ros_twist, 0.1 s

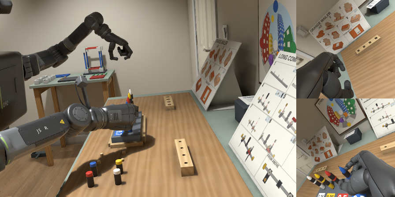R 490 -83 111, 8 96 -27, 100 -8 0, 13, tips 15 27 124, 15 66 125, 7 44 74, -10 40 66, -22 39 60. L 444 417 214, 0 0 -100, -100 0 0, 15, tips 17 -26 107, 17 -68 108, 6 -43 74, -9 -40 66, -21 -39 59. Base. Camera 581 -996 371, -2 97 -24, 100 0 -10

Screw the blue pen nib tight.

right_twist: {linear: {x: 0.000, y: 0.000, z: 0.000}, angular: {x: 0.00, y: 0.00, z: 0.00}}
right_gripper: {position: 0.014}
right_thumb: {thumb_x: 0.000, thumb_y: 0.000, thumb_z: 0.000}
right_index: {index_x: 0.000, index_y: 0.000, index_z: 0.000}
right_middle: {middle_x: 0.000, middle_y: 0.000, middle_z: 0.000}
right_ring: {ring_x: 0.000, ring_y: 0.000, ring_z: 0.000}
right_little: {little_x: 0.000, little_y: 0.000, little_z: 0.000}
left_twist: {linear: {x: 0.000, y: 0.000, z: 0.000}, angular: {x: 0.00, y: 0.00, z: 0.00}}
left_gripper: {position: 0.015}
left_thumb: {thumb_x: 0.000, thumb_y: 0.000, thumb_z: 0.000}
left_index: {index_x: 0.000, index_y: 0.000, index_z: 0.000}
left_middle: {middle_x: 0.000, middle_y: 0.000, middle_z: 0.000}
left_ring: {ring_x: 0.000, ring_y: 0.000, ring_z: 0.000}
left_little: {little_x: 0.000, little_y: 0.000, little_z: 0.000}
cmd_vel: {linear: {x: 0.000, y: 0.000}, angular: {z: 0.00}}
